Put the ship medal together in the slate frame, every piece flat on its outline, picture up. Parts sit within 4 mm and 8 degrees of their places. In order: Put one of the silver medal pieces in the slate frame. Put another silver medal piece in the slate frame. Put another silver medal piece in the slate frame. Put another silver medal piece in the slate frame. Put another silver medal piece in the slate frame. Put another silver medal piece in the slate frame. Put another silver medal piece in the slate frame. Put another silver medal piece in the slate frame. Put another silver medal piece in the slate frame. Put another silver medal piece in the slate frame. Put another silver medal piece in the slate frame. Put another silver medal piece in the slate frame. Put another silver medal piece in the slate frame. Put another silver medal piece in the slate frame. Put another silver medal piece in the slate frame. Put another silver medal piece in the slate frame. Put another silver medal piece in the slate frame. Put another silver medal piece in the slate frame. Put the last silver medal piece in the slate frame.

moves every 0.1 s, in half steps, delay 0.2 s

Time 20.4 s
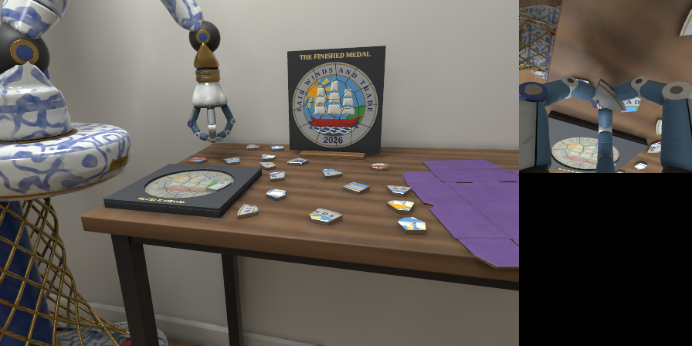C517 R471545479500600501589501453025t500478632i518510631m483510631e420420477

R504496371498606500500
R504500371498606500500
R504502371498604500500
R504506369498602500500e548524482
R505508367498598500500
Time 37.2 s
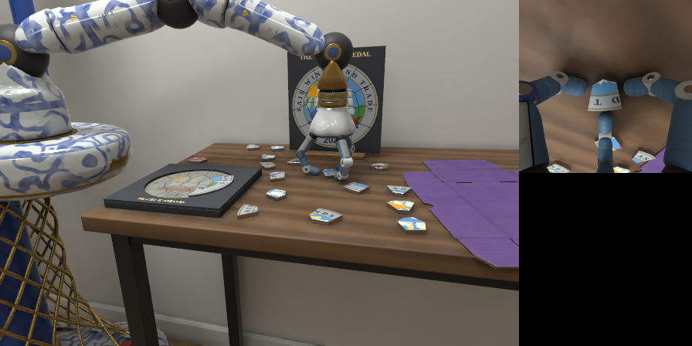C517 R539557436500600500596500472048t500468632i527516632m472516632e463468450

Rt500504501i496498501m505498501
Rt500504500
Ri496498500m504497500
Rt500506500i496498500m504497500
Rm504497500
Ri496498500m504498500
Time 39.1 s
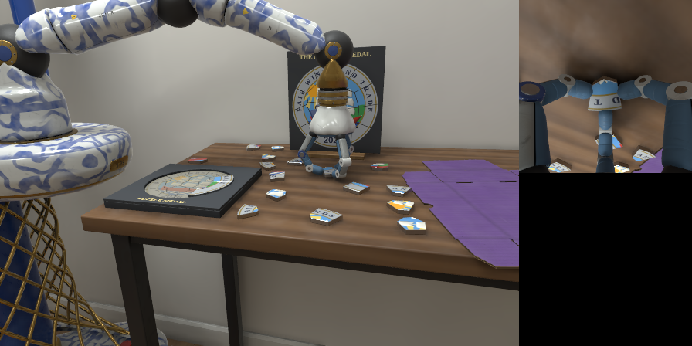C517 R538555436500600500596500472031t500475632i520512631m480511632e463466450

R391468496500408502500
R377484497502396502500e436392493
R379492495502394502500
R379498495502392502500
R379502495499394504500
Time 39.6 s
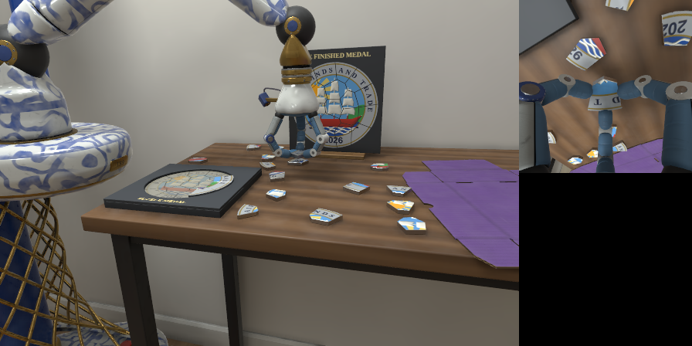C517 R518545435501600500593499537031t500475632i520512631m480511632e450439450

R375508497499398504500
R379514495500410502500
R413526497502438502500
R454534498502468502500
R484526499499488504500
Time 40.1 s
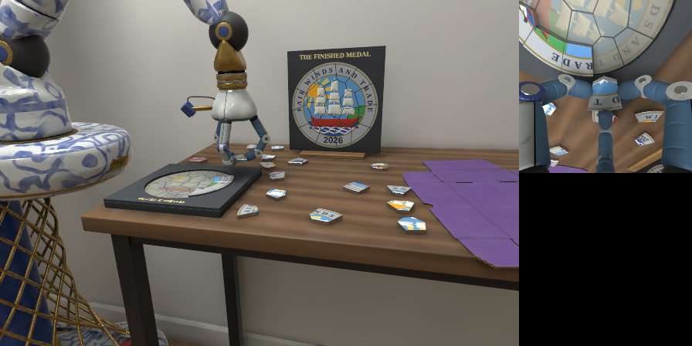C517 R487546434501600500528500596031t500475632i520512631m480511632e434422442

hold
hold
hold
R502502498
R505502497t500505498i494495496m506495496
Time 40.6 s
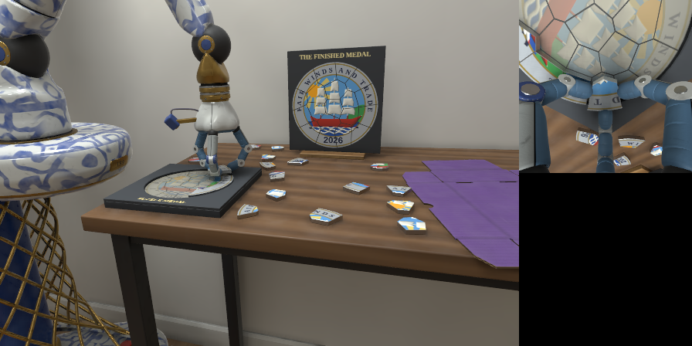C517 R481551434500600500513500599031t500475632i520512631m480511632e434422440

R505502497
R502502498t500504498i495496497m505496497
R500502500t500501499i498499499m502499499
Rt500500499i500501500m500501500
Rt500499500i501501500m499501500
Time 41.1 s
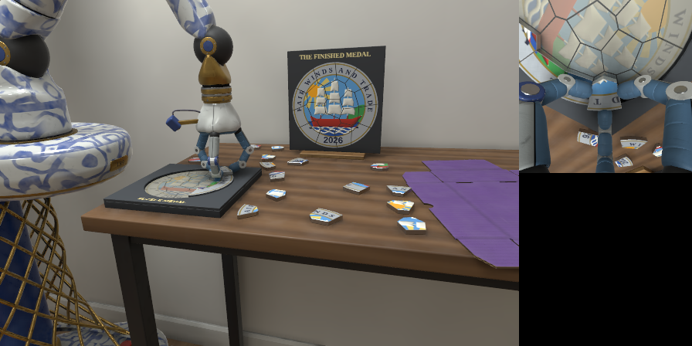C517 R481552433500600500513500599031t500475632i520511631m480511631e435423440

Rt500498500i502501500m499501500
Rt500496500i503502500m496503500
Rt500494501i506503501m494504501
Ri505503501m494504501
hold
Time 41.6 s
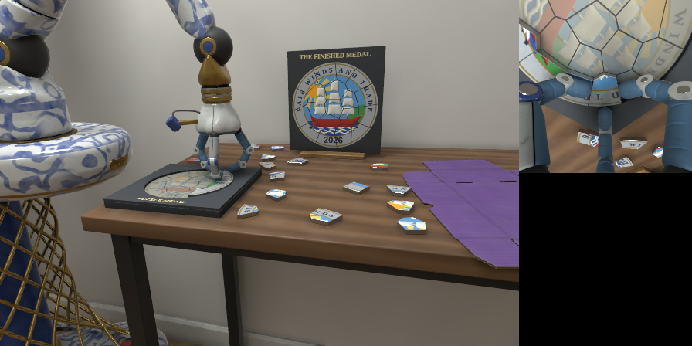C517 R481552433500600500513500599036t500473632i522513632m478512632e435423440

hold
hold
R502484500t500498502i502501501m499501501
R510470502500506500500
R544470505500524498500i501501501
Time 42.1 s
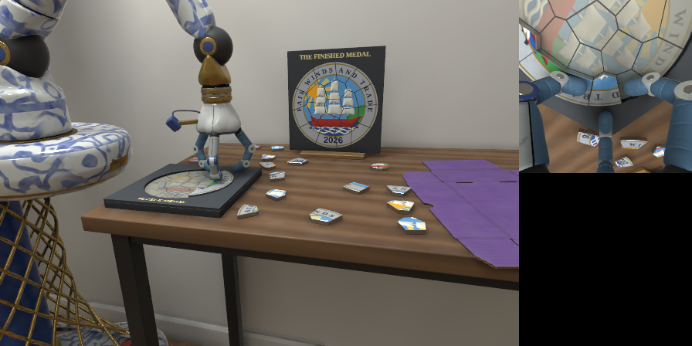C517 R481552433500600500513500599047t500468632i527516632m473516633e435423440

R580480510500546500500
R611492515500566500500
R619502516500576500500
R591522514500560498500t500501499e555560532
R554538507498534498500e541550521
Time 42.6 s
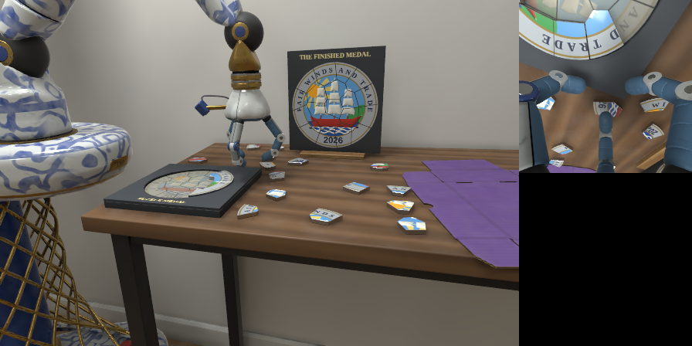C517 R499546436500600500548500587050t500466634i529517634m472517634e439427444

R522530502498514498500e523528510
R506512499
hold
hold
R497504495500488498500
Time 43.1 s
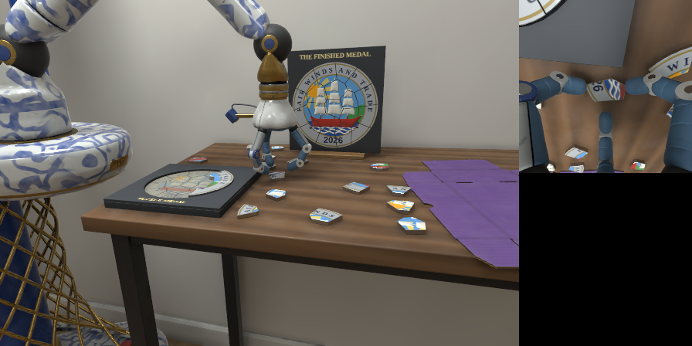C517 R509552437500600500567500574049t500468633i529517634m472517634e449437448

R493508491500478500500
R495514491500478500500
R498518498500484500500
R498520500
R498520500
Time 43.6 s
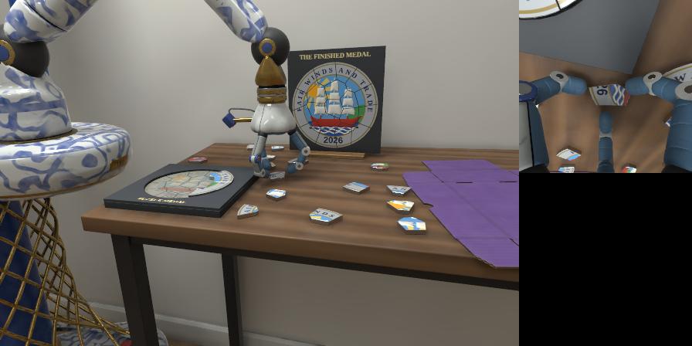C517 R509554436500600500557500582049t500468633i529517634m472517634e449437446

hold
R500504500
Rt500504500i495497500m504497500
hold
hold
Ri495497500m505497500
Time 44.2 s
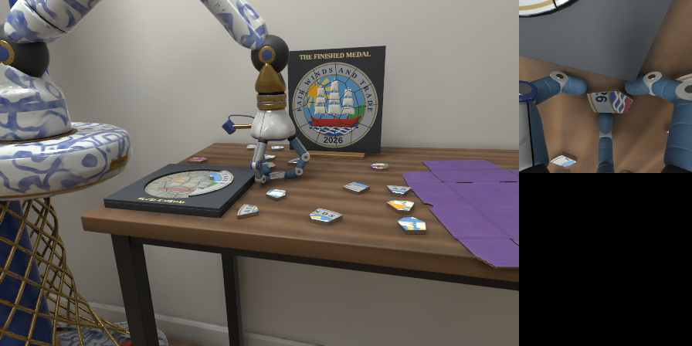C517 R508557436500600500556500583048t500468633i528516633m472516633e450439446

Rt500501500m501500500
Rt500503499i499500499
Rt500506498i496498498m504498498
Rt500508497i493496496m508496496
Rt500509496i491495495m510494495
R500502500t500507497
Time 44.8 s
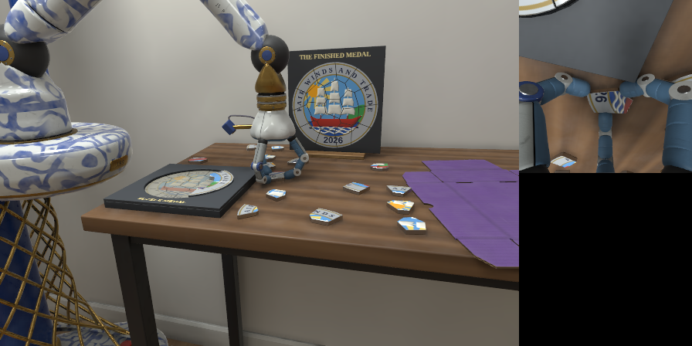C517 R508557436500600500556500583039t500473633i523513632m476514632e450439446

Ri492498497
Ri492499497
hold
Ri492500497
hold
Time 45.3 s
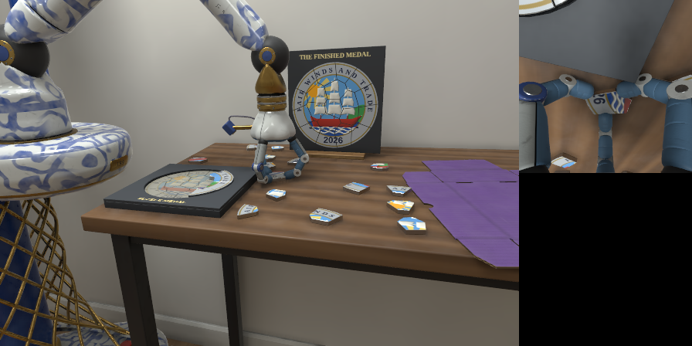C517 R509557436500600500556500583034t500477632i522510631m476514632e450439446

R500494500
R500484500
R496466497i491500497
R491448494500504500500
R469444480500508500500
R436456461500514500500
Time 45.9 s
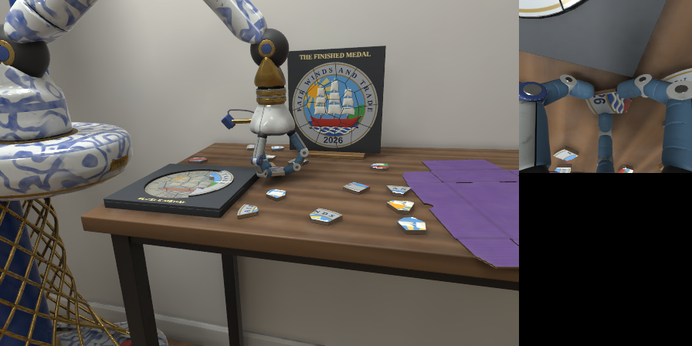C517 R508553436500600500556500583034t500477632i521511632m475514632e449437446

R410472444502518500500i491501496m511495495
R399484438502520500500
R395494435500520502500
R395500435500520502500
R397506438500520502500
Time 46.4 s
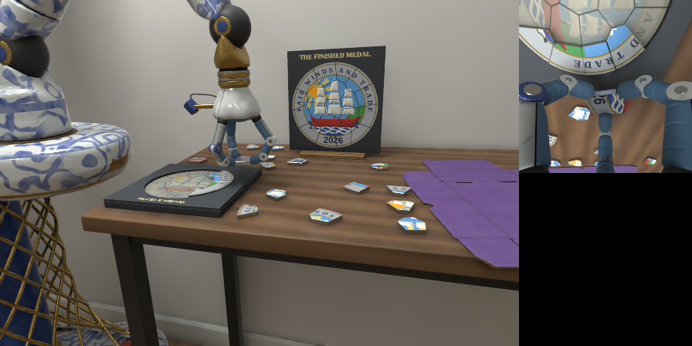C517 R489544423501600500567499574034t500477632i521512632m475514633e436424441

R403512441500518502500
R423520454500512502500
R456530474500506502500
R483528491t500503499m512495494
R496516499
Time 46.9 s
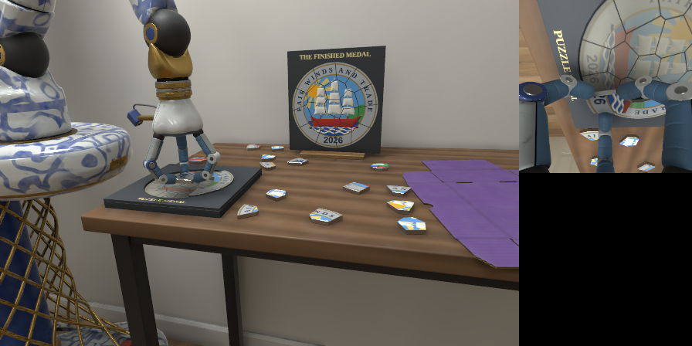C517 R465548409501600500577499564034t500477631i520512631m475514633e427418433

hold
hold
hold
R500502498499496494500
R499504496498490489500
R499504496
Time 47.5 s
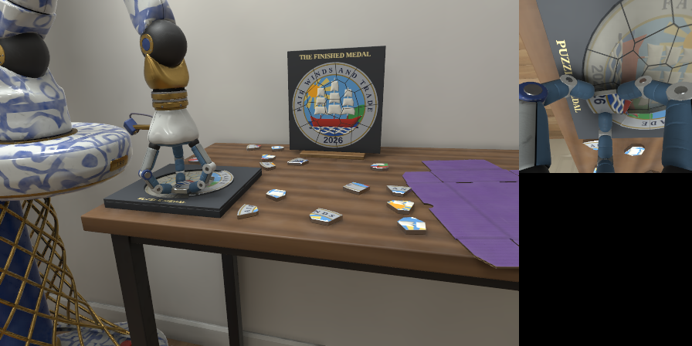C517 R465551408500600500577500563034t500477632i520512631m475514633e429419431

R498502500t500502499i494500498m509496495
Rt500501500i498500500m503499499
R500500500t500499500i501500500m499500500
Rt500498500i501501500m499500500
Rt500497500i503501500m497502501
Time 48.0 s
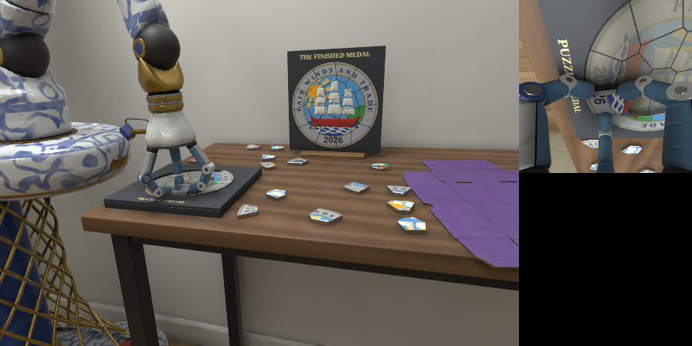C517 R464552408505600499574497567035t500477632i520512632m475514633e428419429

Rt500497500i503502500m497502501
Rt500494500i505503500m495503503
Ri505502500
Rt500496500m496503503
Rt500498501i502501501m496503503
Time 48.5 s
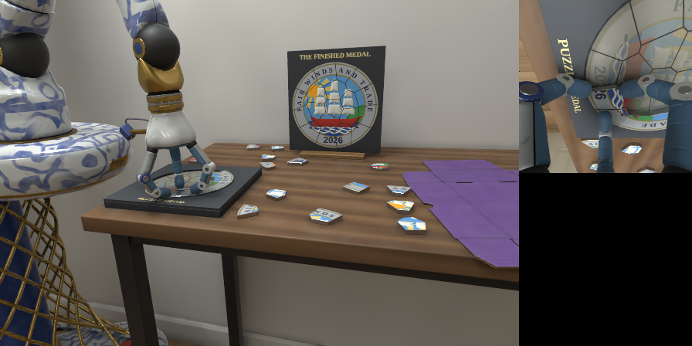C517 R464552408505600499574497567041t500473632i524514632m473515633e428419429

Rm496503503
Rm496503503
Rm496503503
Rm496503503
Rm495503503
R500500500
R502488502e496494513
R509474506500498500500
R530468525500492500500m501500499
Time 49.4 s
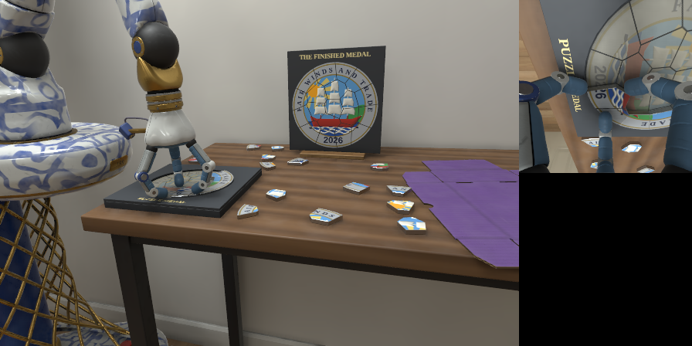C517 R464551408505600499574497567049t500469633i527516633m470517635e427419430

R555470548500484502500m505498496
R579478570500476502500m505497496
R593486583500470502500m504498497
R597490586502466502500t500499500
R597494586502462502500
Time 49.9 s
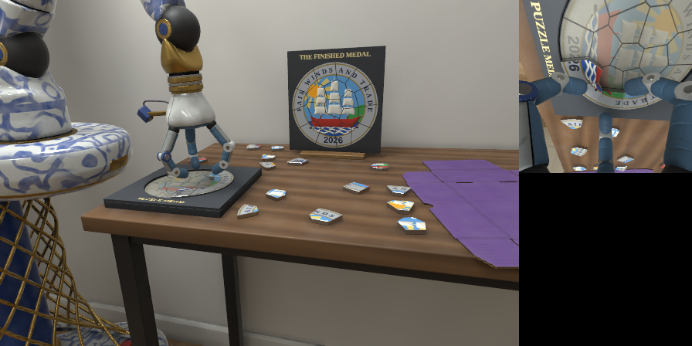C517 R475545417505600499567498574049t500469633i527516633m471517634e427417437

R597498586502462502500
R599502588500460502500e550546537
R599506588500462502500e554552538
R597510588500464500500e555560536
R597512586500466500500
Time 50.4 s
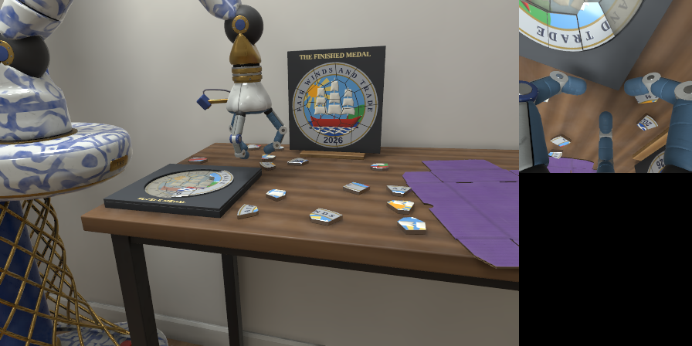C517 R500543440501600500539499592048t500468633i527516633m472516633e439427446

R592518581500470500500
R565532560500480500500
R537544533500490498500
R514532511
R504512503502498498500
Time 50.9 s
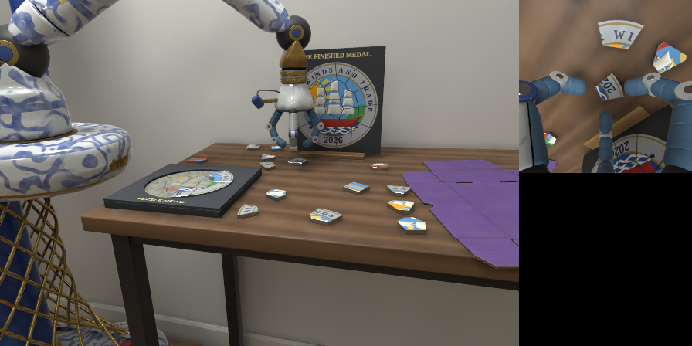C517 R523548461499600500513501599048t500468633i527516633m472516633e453445455

hold
hold
hold
hold
R500498498
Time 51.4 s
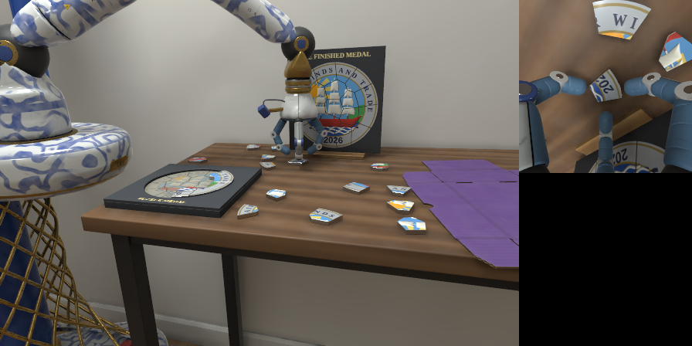C517 R524552462500600500510500599048t500468633i527516633m472516633e455448455

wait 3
R498512498
R498522498498498500500
R498526498
R498522500
R498514500
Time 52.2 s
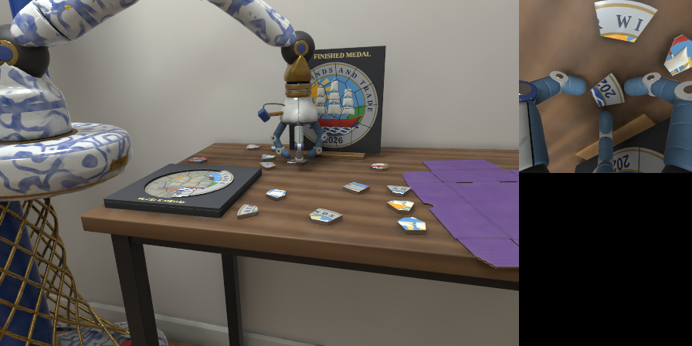C517 R524554462500600500510500600048t500468633i527516633m472516633e456449455

hold
hold
R500502500t500502500i498498500m502498500
Rt500505500i496497500m504497500
Ri496497500
Ri496498500m504498500
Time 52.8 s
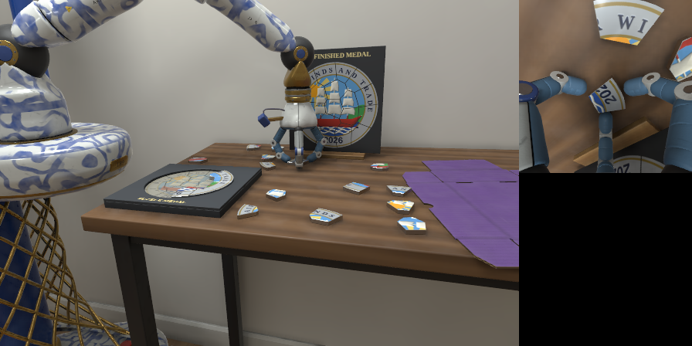C517 R524557462500600500510500600046t500469633i527515633m473516632e456450455

Rt500504499i496498500m504498500
Rt500506499i496498500m504498500
Rt500505500i501500500m499500500
Rt500500499i498499499m502499499
Rt500502498i494497497m506497497
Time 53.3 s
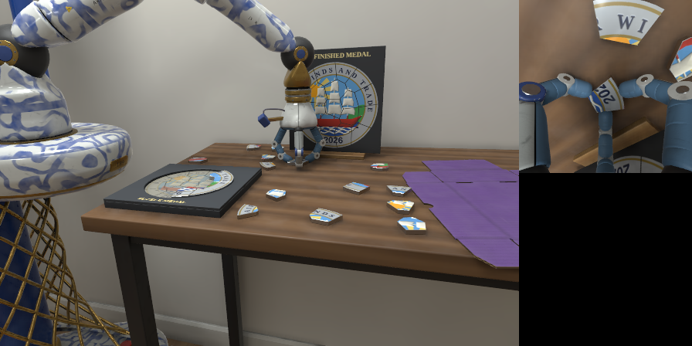C517 R524557462500600500510500600035t500475633i522513633m478513632e456451455

Rt500504497i490494495m509494495
Rt500505497m509494495
Rm508495496
Ri494497497m507496497
Rt500503498i495498498m505497498
hold
R500498500
R500486500
R498472500500504500500
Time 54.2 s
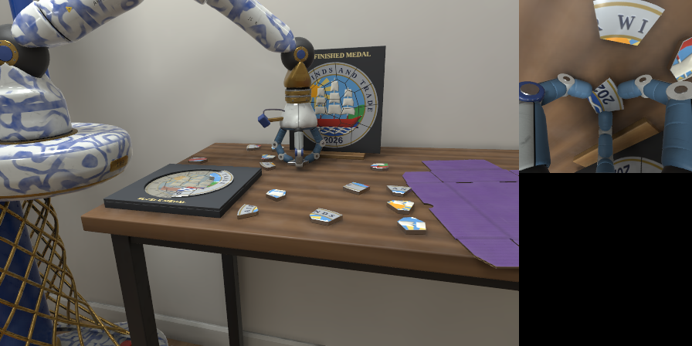C517 R524557462500600500510500600034t500474632i521512632m478512632e456451455

R493454495500524500500
R484444487500550500500
R466452472500576500500t500505498i494497497m507496497
R446468458500594498500i493496496m508496496
R439482451500604500500t500506498i492496496m508495496e461450512
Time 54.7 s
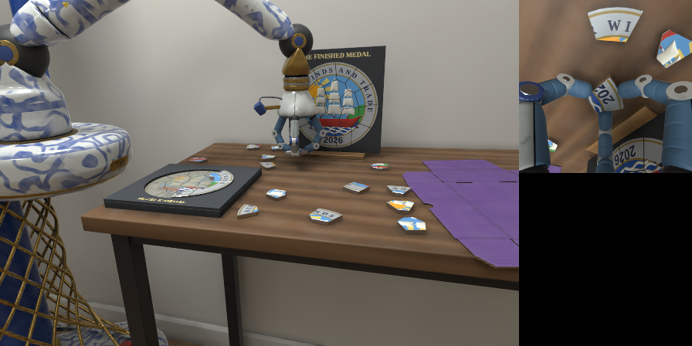C517 R523549461500600500527500596034t500474632i521512632m478512632e453445455

R439488453500606500500
R445492456498604500500t500506497
R447492456498604500500
R448492459500604502500
R448494461500606502500
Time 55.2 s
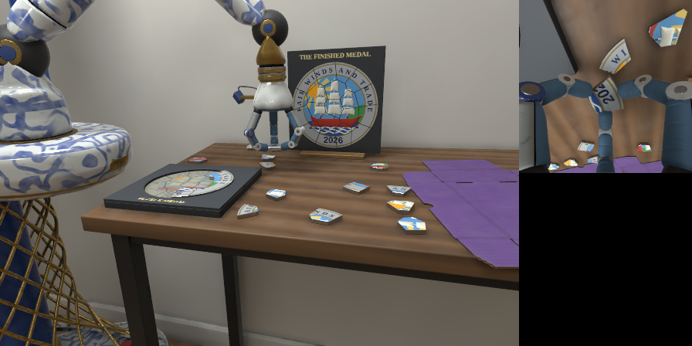C517 R508544449501600500592499539033t500475632i521512632m479512632e444432458

R450496461500606500500
R450496461498606500500e481486519
R450496461498604500500e484490520
R452498463500604500500e485492518
R452500461500604500500
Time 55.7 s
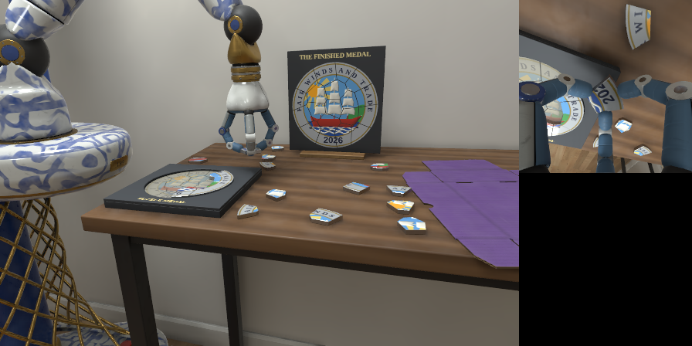C517 R495543439500600500585500447033t500475632i521512632m479512632e438427461

R450500461498604500500
R450500461498604500500
R448500461500604500500
R446502458500604500500
R444504458498604500500
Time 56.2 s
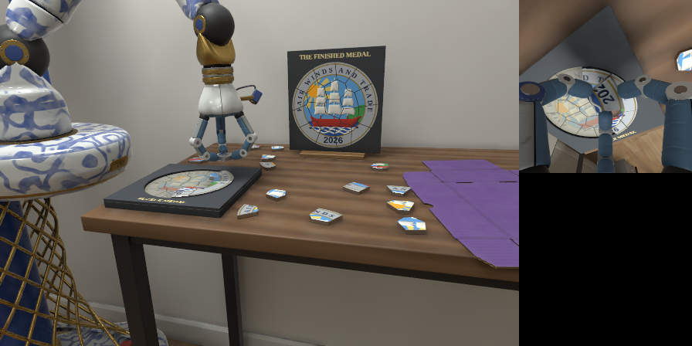C517 R482543429501600500506500400033t500475632i521512632m479512632e434425464

R443506456498604500500e506508511
R439506453500604500500e511510508
R435506450500602500500
R433512450500594502500
R452524463498568502500
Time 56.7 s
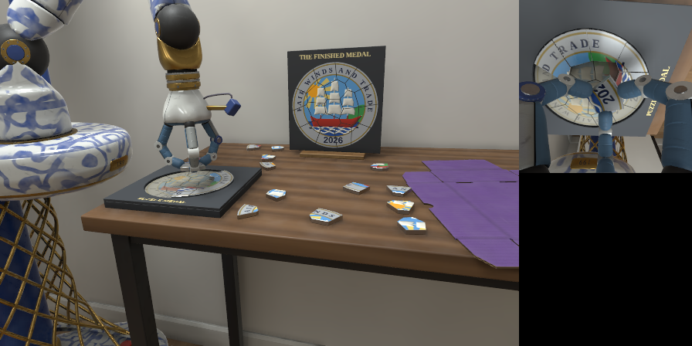C517 R468545417501600500423501436033t500475632i521512632m479512632e435426466

R475532479498538500500
R489522492500514500500
R496508497500504500500
hold
hold
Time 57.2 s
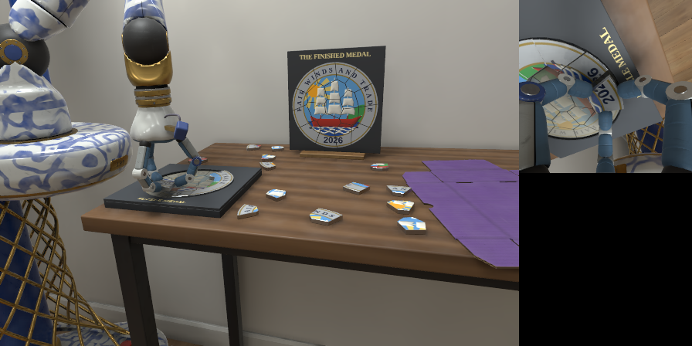C517 R457551409500600500401500484033t500475632i521512632m479512632e439429462

hold
hold
R500504502
R500510502
R500510502
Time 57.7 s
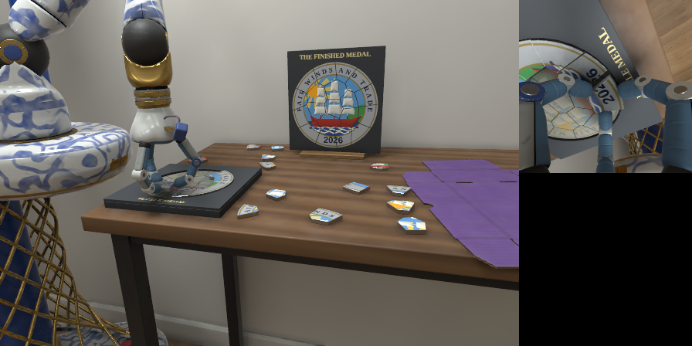C517 R457551409500600500401500484033t500475632i521512632m479512632e439429462

R500506502t500504498i494497497m506496497
Rt500501499i498499499m502499499
Rt500499500i501500500m499500500
Rt500499500i501501500m499501500
Rt500498500i501501500m499501500
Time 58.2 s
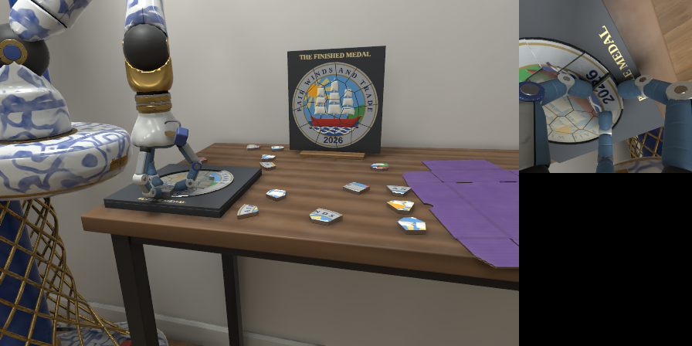C517 R457553410500600500401500484034t500474632i521512632m478512632e440430462

Rt500495500i505503500m496503500
Rt500495500i506503500m495503500
Ri505503500
hold
hold
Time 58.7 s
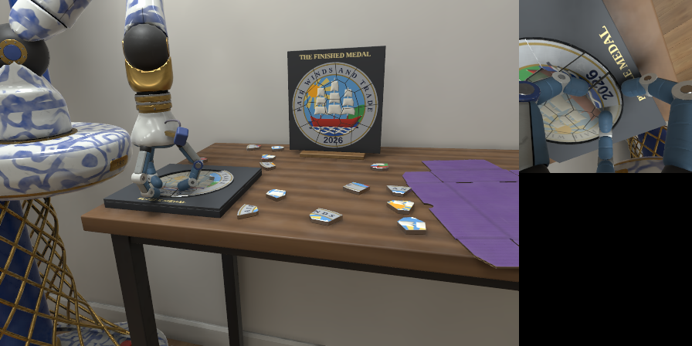C517 R457553410500600500401500484045t500469632i526515632m474515632e440430462

hold
R500484500
R503470507500498500500
R514466535500492500500
R527470566500486500500
R539480592500480500500
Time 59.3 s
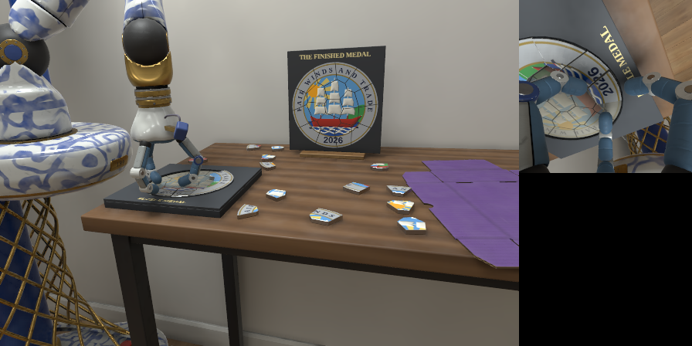C517 R457550410500600500401500484048t500468632i528516632m473516632e438428463

R545488607500474500500e460498568
R547492616500470500500e462504567
R547492618500468500500e464506559
R549494616502466500500e469508549
R549496616502464500500e476512545
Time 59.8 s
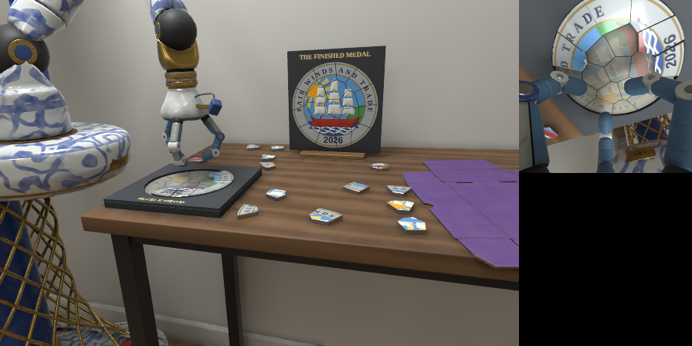C517 R467545434500600499406500465048t500468632i528516632m473516632e428426479

R549498616502462500500e480516543
R547500618502462500500
R547504616502464498500
R547506616502464498500
R547508616500466500500
